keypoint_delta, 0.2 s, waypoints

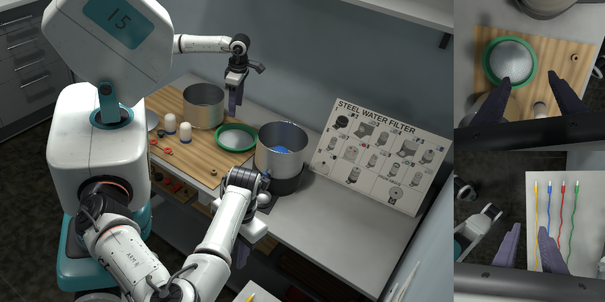R 62 845 567, 0 100 0, 68 0 -73, 32. L 76 892 1255, 0 100 0, -34 0 -94, 68. Base. Camera 1119, 3 66 75, 100 -5 0

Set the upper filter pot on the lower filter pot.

R499500499502500502502500502 L424514566495500501500501499 B500500500
